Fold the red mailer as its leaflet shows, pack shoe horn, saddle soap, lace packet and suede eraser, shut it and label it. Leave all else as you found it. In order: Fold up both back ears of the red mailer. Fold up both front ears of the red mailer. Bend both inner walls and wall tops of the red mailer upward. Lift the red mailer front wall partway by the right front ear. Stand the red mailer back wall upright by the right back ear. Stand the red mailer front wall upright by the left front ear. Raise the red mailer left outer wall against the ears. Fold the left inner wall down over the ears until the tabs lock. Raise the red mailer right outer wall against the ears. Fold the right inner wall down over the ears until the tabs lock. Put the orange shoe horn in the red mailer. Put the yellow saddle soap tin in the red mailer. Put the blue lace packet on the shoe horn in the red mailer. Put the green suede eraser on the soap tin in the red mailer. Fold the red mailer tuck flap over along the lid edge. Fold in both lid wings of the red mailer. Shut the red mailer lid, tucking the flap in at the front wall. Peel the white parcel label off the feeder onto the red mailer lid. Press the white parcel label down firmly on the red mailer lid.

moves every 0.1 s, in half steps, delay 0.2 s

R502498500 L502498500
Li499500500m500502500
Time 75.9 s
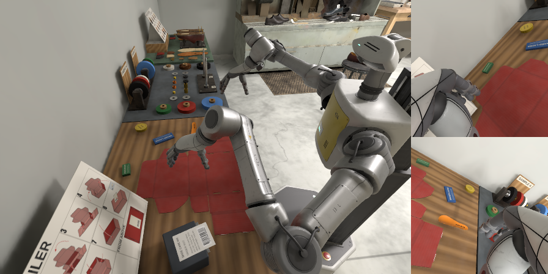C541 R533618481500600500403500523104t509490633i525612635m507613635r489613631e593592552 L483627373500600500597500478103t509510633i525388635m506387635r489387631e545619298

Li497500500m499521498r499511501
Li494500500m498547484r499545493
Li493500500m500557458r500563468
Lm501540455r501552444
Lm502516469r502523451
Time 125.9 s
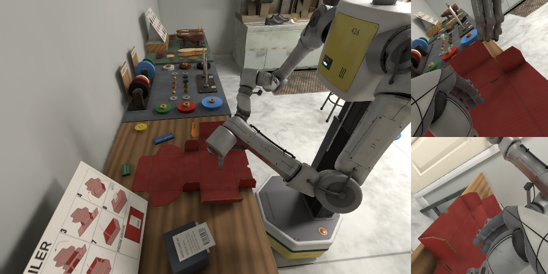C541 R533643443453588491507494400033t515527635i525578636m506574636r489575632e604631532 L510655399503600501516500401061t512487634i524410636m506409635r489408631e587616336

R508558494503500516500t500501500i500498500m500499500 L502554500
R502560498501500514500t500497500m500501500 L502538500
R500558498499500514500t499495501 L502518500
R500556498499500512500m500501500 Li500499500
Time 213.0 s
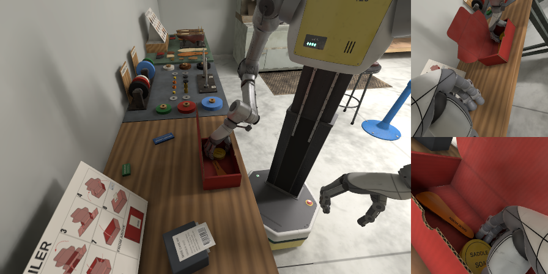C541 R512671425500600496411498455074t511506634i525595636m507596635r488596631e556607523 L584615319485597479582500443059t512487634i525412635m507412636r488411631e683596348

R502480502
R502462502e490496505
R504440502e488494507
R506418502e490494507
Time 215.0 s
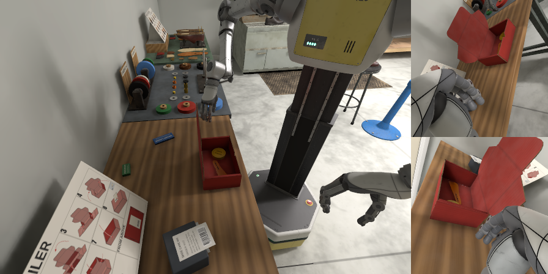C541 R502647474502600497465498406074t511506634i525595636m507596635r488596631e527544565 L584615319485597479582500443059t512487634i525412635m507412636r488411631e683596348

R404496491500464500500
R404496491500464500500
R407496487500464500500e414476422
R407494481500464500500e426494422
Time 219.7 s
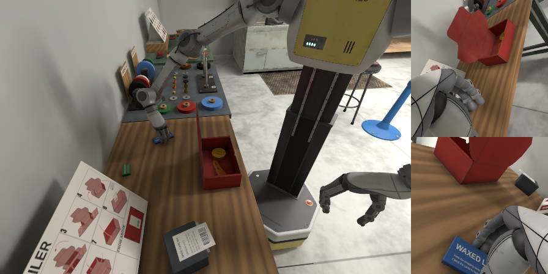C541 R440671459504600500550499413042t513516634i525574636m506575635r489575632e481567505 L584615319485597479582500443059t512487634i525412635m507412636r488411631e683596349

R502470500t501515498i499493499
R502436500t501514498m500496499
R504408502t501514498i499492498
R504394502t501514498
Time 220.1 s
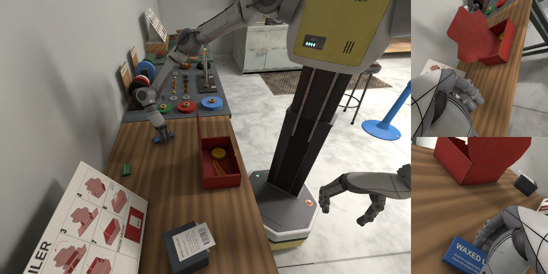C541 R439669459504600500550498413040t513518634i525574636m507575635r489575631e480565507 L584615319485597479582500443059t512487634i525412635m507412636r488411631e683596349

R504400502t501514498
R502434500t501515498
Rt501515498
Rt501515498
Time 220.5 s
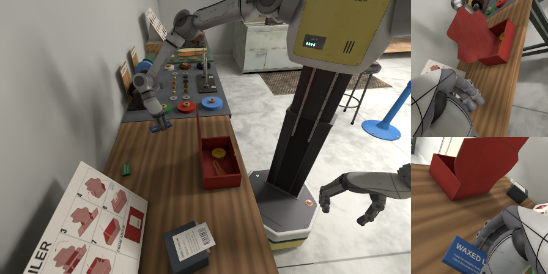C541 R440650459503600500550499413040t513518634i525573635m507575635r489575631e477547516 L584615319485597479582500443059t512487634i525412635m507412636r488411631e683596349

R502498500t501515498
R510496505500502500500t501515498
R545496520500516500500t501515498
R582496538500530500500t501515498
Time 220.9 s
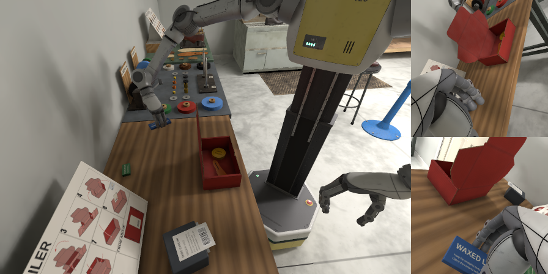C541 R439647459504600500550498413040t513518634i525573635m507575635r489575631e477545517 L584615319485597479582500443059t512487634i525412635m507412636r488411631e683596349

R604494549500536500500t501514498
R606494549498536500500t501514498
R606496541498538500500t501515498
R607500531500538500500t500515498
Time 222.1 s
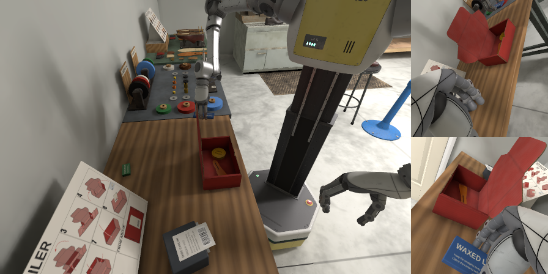C541 R498647474503600497481498402040t513518634i525573635m507575635r489575631e517539562 L584614319485597479582500443059t512487634i525412635m507412636r488411631e683596348

R532496416500536500500t500515498e545604480
R521494399500538500500t500515498e528618457
R514492391500538500500t500515498
R512492390500536500500t500514498
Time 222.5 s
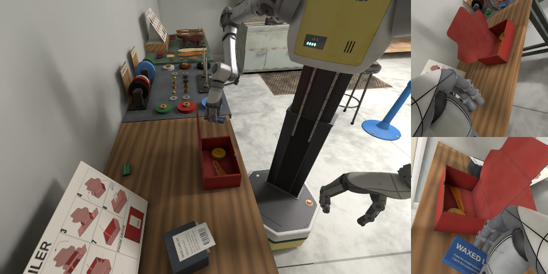C541 R510646463503600497455498410040t513518634i525573635m507575635r489575631e533556564 L584615319485597479582500443059t512487634i525412635m507412636r488411631e683596348

R512494392500536500500t500514498
R512492392500536502500t500515498
R514492393500536500500t500515498
R514492391500536500500t500515498
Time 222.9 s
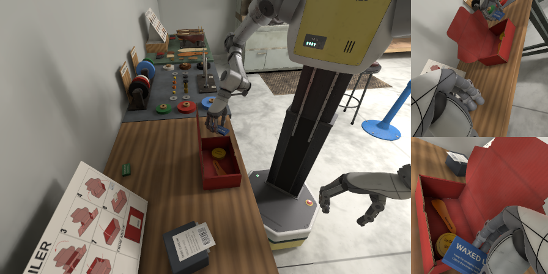C541 R512645440502600496433498426040t513518634i525573635m507575635r489575631e539584548 L584615319485597479582500443059t512487634i525412635m507412636r488411631e683596349

R512494390500538500500t500515498e534594350
R510496392500538500500t500514498r500499500
R507508398500534500500t500514498
R503528410500530502500t500515498
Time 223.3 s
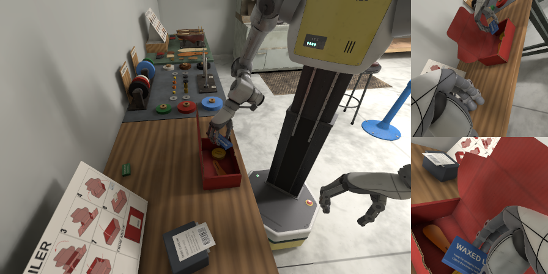C541 R514644417501600496415498447040t513518634i525574635m507575635r489575631e547607519 L584615319485597479583500443059t512487634i525412635m507412636r488411631e683596349

R495556446500518502500t500514498r500498500e512518430
R487580479t500514498e497504480
R486586501500500500500t500514498e494498504
R492578506t500514498r500497499e500498506
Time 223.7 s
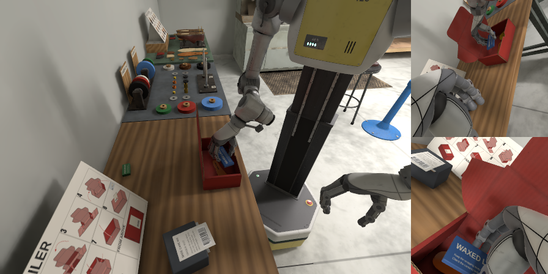C541 R514650398500600496406498466040t513518634i525574635m507575635r489576632e552616495 L584615318485597479583500443059t512487634i525412635m507412636r488411631e683596349

R498558506t500514498e502498504
R502536504t500515498e500500502
R502516502t500515498r500498500
R500506504t499515498
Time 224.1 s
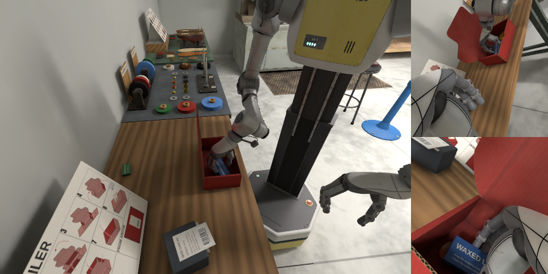C541 R512666398500600497406499466040t513518634i525573635m507575635r489575631e552616495 L584615319485597479583500443059t512487634i525412635m507412636r488411631e683596349

Rt499515498
Rt499515498
Rt499515498r500497499
Rt499515498
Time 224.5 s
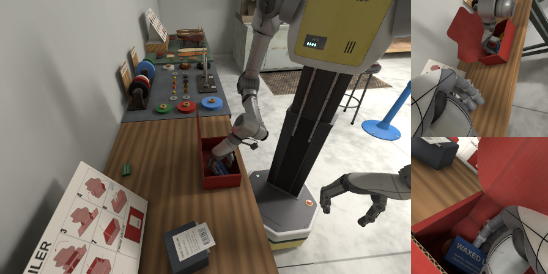C541 R513668398500600496406498466040t513518634i525573635m507575635r488575632e552616496 L584615319485597479582500443059t512487634i525412635m507412636r488411631e683596349

Rt499515498
R498500502t499515498
Rt499515498
Rt499515498i500493499
Rt499515498
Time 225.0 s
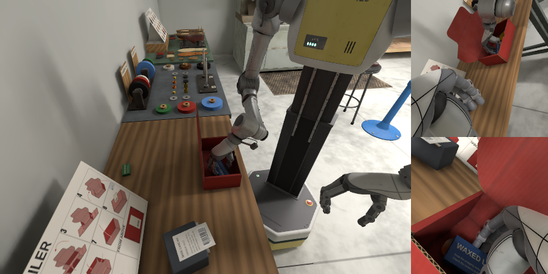C541 R512668398500600496406498466040t513518634i525573635m507575635r488575632e552616496 L584615319485597479582500443059t512487634i525412635m507412636r488411631e683596349

Rt499515497
Rt499507499i499497499m500498499r500499500
Rt500499500i499500500m500499500r500500501
R500498502i500501500m500501500r500501500
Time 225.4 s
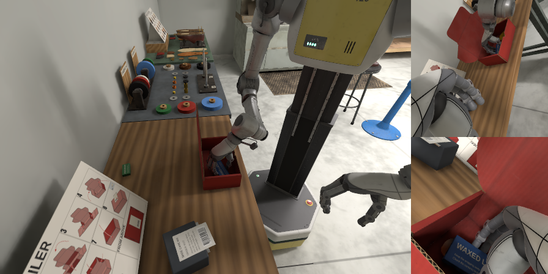C541 R512668398500600496406498466040t513518634i525573636m507575635r488575632e552616496 L584615319485597479582500443059t512487634i525412635m507412636r488411631e683596349

hold
Rt500500499i500501500m500501500r500502499
Rt500499500i500501500m500502500
Rt499496500i500505500m500505500r500505500
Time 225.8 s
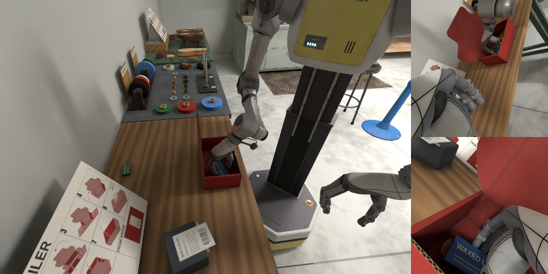C541 R512668398500600496406498466043t513516634i525575636m507576635r488576632e552616496 L584615319485597479582500443059t512487634i525412635m507412636r488411631e683596349

Rt499494500i500511500m500510500r500511500
Rt499497500i500511500m500509500r500510500
Rt500500499
Rt500503500
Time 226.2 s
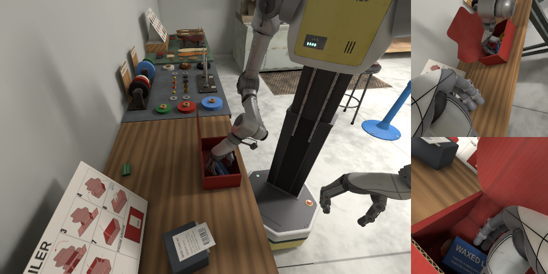C541 R512668398500600496406498466056t512511634i525583636m507584635r488584631e552616496 L584615319485597479582500443059t512487634i525412635m507412636r488411631e683596349

hold
hold
Rt500501500
R500494502
R500490502
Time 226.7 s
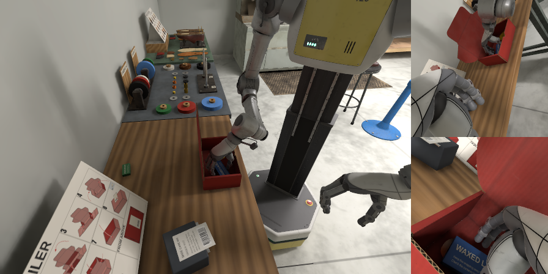C541 R512668398500600496406498466058t512514634i525588636m507587635r488588631e552616496 L584615319485597479582500443059t512487634i525412635m507412636r488411631e683596349

R502480504
R504464504
R510440503
R518418503e504500492
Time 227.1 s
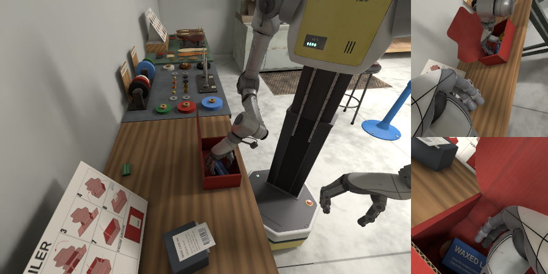C541 R512666398500600496406498466057t513514634i525588636m507587635r488588631e552616496 L584615319485597479582500443059t512487634i525412635m507412636r488411631e683596349

R519414521500498500500e499498510
R513426551500492500500e494490544
R506450570500488500500
R498478570500486500500
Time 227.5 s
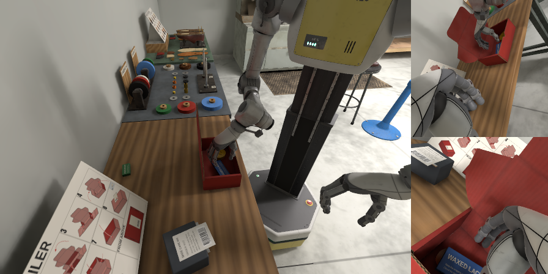C541 R515651399499600496406498465057t513514634i525588636m507587635r488588631e553616497 L584615319485597479582500443059t512487634i525412635m507412636r488411631e683596349

R493496566502488500500
R491502562502488500500
R490502572500486500500
R489504596500482500500e478436615
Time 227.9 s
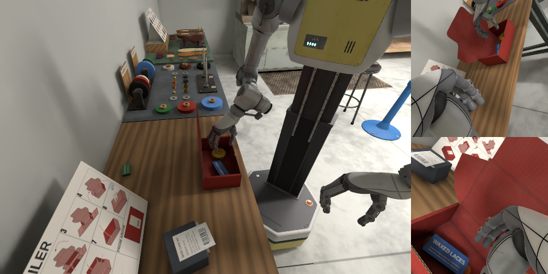C541 R516645413500600496410498457057t513514634i525588636m507587635r488588631e552611512 L584615319485597479582500443059t512487634i525412635m507412636r488411631e683596349

R488504614500478500500
R488504620500478500500
R486502617498478500500
R486502617500478500500
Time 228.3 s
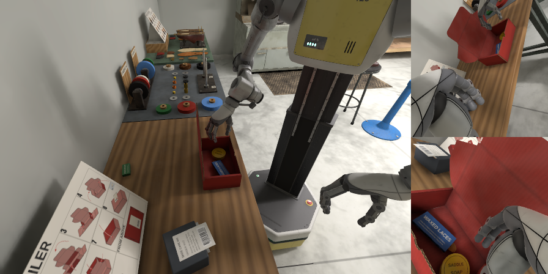C541 R513645431500600496416498446057t513514634i525588636m507587635r488588631e548599535 L584615319485597479582500443059t512487634i525412635m507412636r488411631e683596349

R488504616500478500500
R488504616500478500500e492372582
R474504609500480500500e485382563
R451502596500484500500
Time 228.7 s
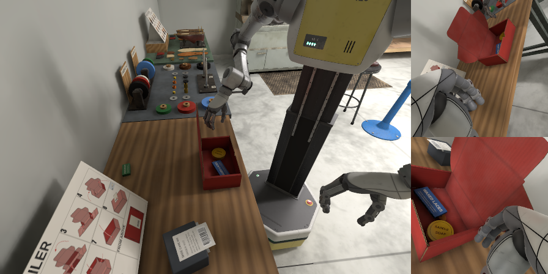C541 R511646456501600496426498433057t513514634i525588636m507587635r488588631e547574558 L584615319485597479582500443059t512487634i525412635m507412636r488411631e683596348

R425500564500494500500
R400498527500506500500
R388498500500512500500
R384498488500514500500
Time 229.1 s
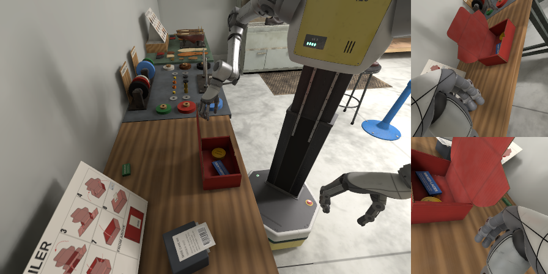C541 R501647475502600496434498425057t513514634i525588636m507587635r488588631e542553568 L584615319485597479582500443059t512487634i525412635m507412636r488411631e683596348

R387496482502516502500
R391494474502516502500
R400496459500514502500e422512452
R407496439500514502500
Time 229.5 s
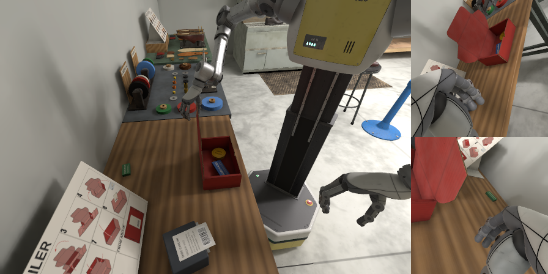C541 R477647474502600496427499432057t513514634i525588636m507587635r488588631e526553562 L584615319485597479582500443059t512487634i525412635m507412636r488411631e683596348

R416496424500516502500
R424496416500516502500
R428496414500514502500
R430496412502514502500
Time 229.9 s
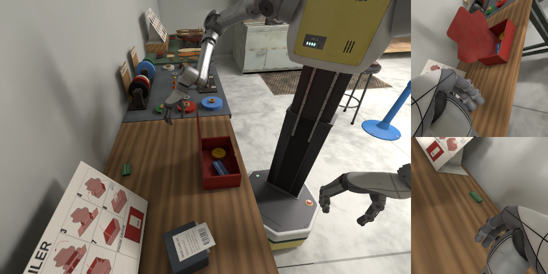C541 R456646462501600496420498440057t513514634i525588636m507587635r488588631e510557551 L584615319485597478583500443059t512487634i525412635m507412636r488411631e683596349

R428498412500514500500
R428496412500514500500e451540409
R428496412500514502500e455536406
R428496412500514502500
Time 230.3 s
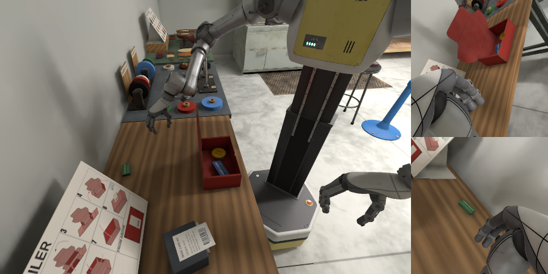C541 R440647444501600496414499449057t513514634i525588636m507587635r488588631e498567534 L584615319485597478582500443059t512487634i525412635m507412636r488411631e683596349

R428496412500514502500
R428496412500514502500
R436496423500512502500
R451498437500510502500
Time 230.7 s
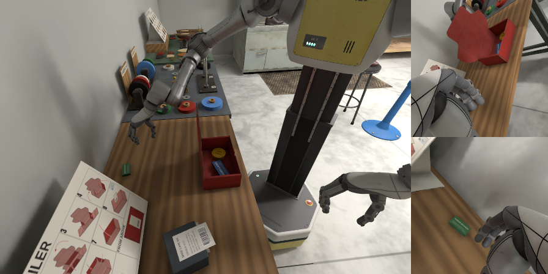C541 R424646426501600496409499458057t513514634i525588636m507587635r488588631e489574514 L584615319485597478583500443059t512487634i525412635m507412636r488411631e683596349

R460500452500508502500
R464500456500508502500
R464512458500508502500
R468536460500508502500
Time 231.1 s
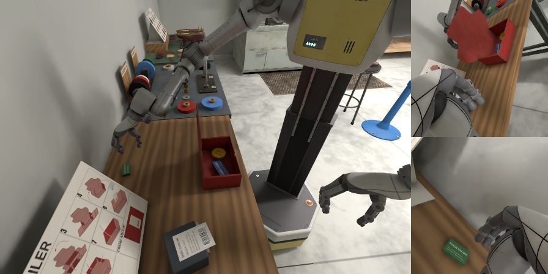C541 R412647411501600496406499465057t513514634i525588636m507587635r488588631e485578495 L584615319485597479582500443059t512487634i525412635m507412636r488411631e683596349

R477560471
R493574488e515524439
R502560500
R504530506
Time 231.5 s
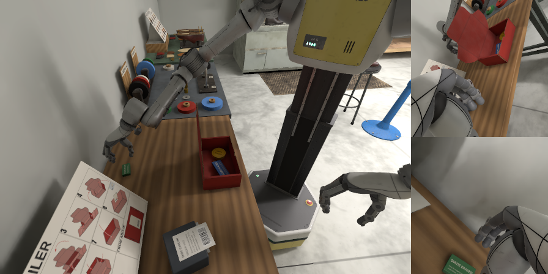C541 R405654403501600496405499469057t513514634i525588636m507587635r488588631e485581478 L584615319485597479583500444059t512487634i525412635m507412636r488411631e683596349

hold
hold
hold
hold
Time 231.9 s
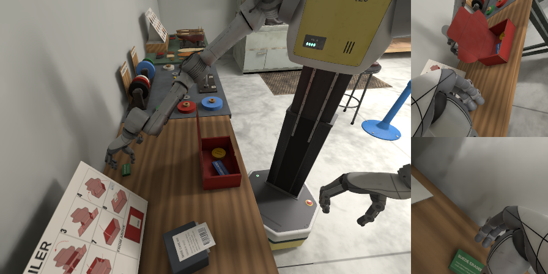C541 R404662403500600496405499469057t513514634i525588636m507587635r488588631e487583474 L584615319485597479582500443059t512487634i525412635m507412636r488411631e683596349

R502498500
R504496500
R504496500
hold
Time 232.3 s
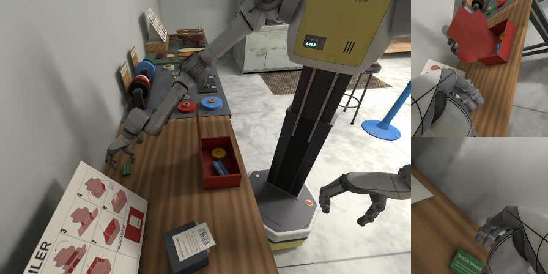C541 R404662403500600496405499469057t513514634i525588636m507587635r488588631e487583474 L584615319485597479582500443059t512487634i525412635m507412636r488411631e683596349

hold
R502522498t500502500i500498500m500498500r500498500
R500546498t500503500m500499500r500497500
R502548498t501513499i499493499m500496499
R502532498t500502500i500498500m500498500
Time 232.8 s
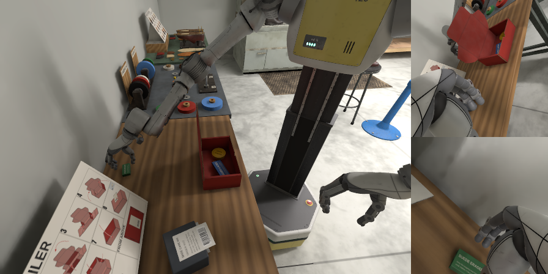C541 R405663403500600496405499469057t513514634i525587636m507587635r488588631e487584473 L584615319485597479582500443059t512487634i525412635m507412636r488411631e683596349

R502516500m500499500
R502504502
Rt499496500
hold
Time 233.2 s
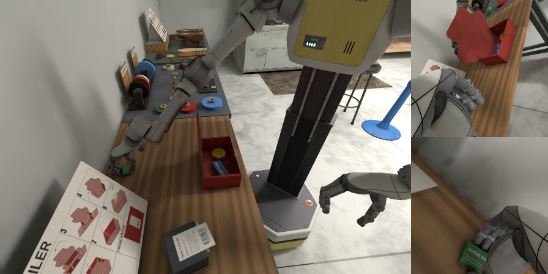C541 R404671402500600496405499469047t514520634i525584636m507584635r488585631e490586466 L584615319485597479582500443059t512487634i525412635m507412636r488411631e683596349

Rt500499500i500497499m500499500r500498500
Rt500503500i500494499m500495500r500495500
Rr500495500
Ri500496500m500495500r500495500
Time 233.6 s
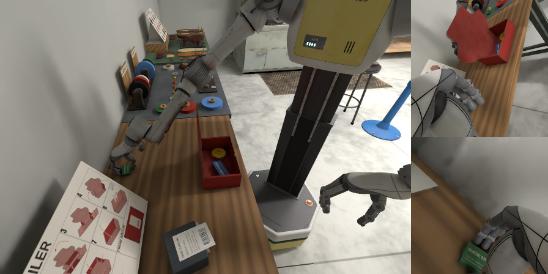C541 R404671402500600496405499469048t513519634i525582635m507584635r488584631e490586465 L584615319485597479582500443059t512487634i525412635m507412636r488411631e683596349

Rt501504500i500496500m500495500r500495500
R502500502r500495500
Ri500496500m500496500r500495500
Rt501504500i500496500m500496500r500495500
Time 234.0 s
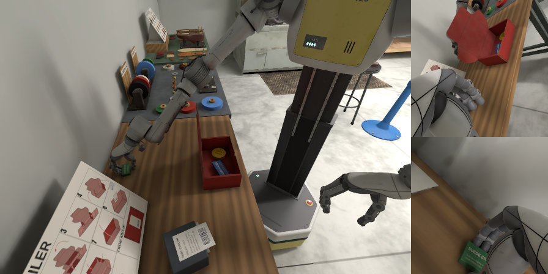C541 R404671402500600496405499469040t514520634i525576635m507577635r489577631e490586466 L584615319485597479582500443059t512487634i525412635m507412636r488411631e683596349

Rt501505500m500496500r500495500
Ri500496500m500496500r500495500
Rt501505500i500496500m500496500r500495500
Rt500501500i500496500m500495500r500499500
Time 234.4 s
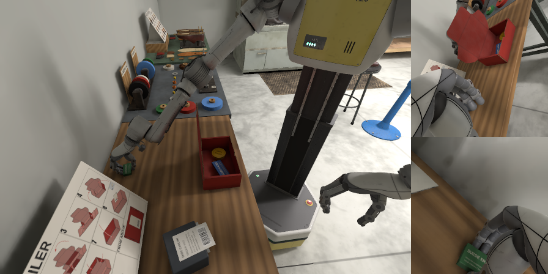C541 R404671402500600496405499469034t514522634i525572635m507572635r489571631e490586466 L584615319485597479582500443059t512487634i525412635m507412636r488411631e683596349

Rt500502500i500501500m499500500r500499500
Rt501508499i499498500m500500499r500498499
Rt501514498i499495499m500499499
Rt502518497i499492498m500497499r500497499
R502498502t501517497m500496499
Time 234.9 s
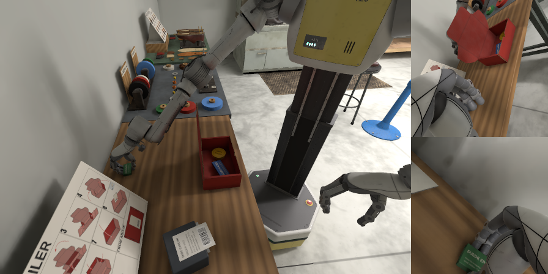C541 R404671402500600496405499469032t514522634i525570636m506570635r488569632e490586466 L584615319485597479582500443059t512487634i525412635m507412636r488411631e683596349

R502488502t501517497i499492498m500495499
R500470502t501517497
R502436500t501517497
R502408502t501517496
R504394502t501516496e469462553
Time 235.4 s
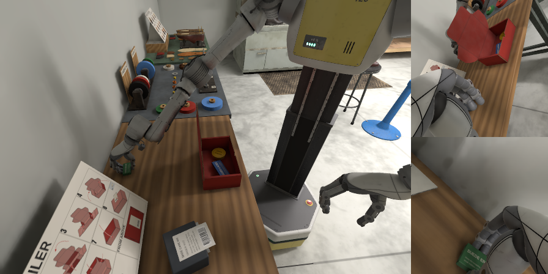C541 R404669402500600496405499469030t514523634i524570636m507570635r488569632e489586468 L584615319485597479582500443059t512487634i525412635m507412636r488411631e683596349

R504400502t501516496e470460543
R502434500t501516496i500491497
Rt501516496
Rt501516497
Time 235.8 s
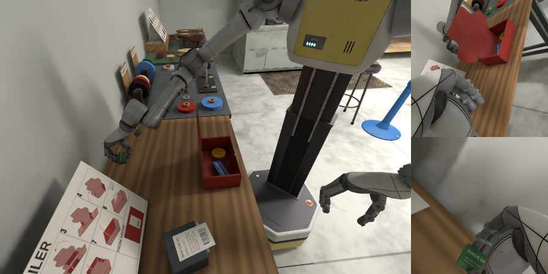C541 R404650402499600496405498470030t514523634i524570636m507570635r488569632e484579480 L584615319485597479582500443059t512487634i525412635m507412636r488411631e683596349

Rt501517497i499492498
R508496508t501517497
R534496538500498500500t501517497
R563496569t501517497
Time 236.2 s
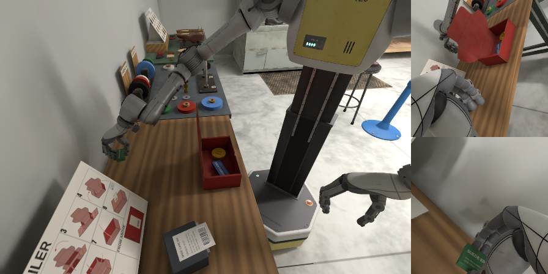C541 R404647402500600496405499469030t514523634i525569635m507569635r488569632e483578481 L584615319485597479582500443059t512487634i525412635m507412636r488411631e683596349

R578498588500496500500t501517497
R579498592498496500500t501517497e526490613
R580498590500496500500t501517496
R578498588500496498500t501517496
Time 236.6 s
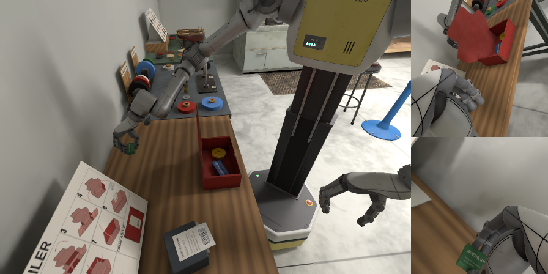C541 R415646414499600496405498468030t514523634i525570635m507570635r488569632e487579498 L584615319485597479582500443059t512487634i525412635m507412636r488411631e683596349

R578500586500494498500t501517496
R580498588t501517496
R580498590500496498500t501517496e543468592
R580498590500496498500t500517496e546464588
